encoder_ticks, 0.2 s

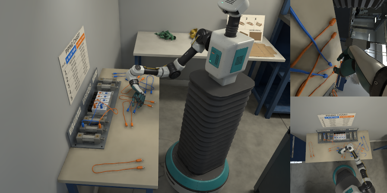R joints 22 21 88 81 -94 -136, 513 -174 903, 62 50 -60, -63 77 0, 13, tips 15 27 124, 15 67 126, 6 43 75, -10 40 66, -21 39 60. Torso joints 399. Base. Camera 985 859 1864, -36 -70 -61, -89 45 2
2295,2285,3046,2970,984,498,13,15,27,124,15,67,126,6,43,75,-10,40,66,-21,39,60,399,0,0,2048

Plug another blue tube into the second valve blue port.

2312,2257,3004,2941,985,472,14,15,27,124,15,67,126,6,43,75,-10,40,66,-21,39,60,399,0,0,2048
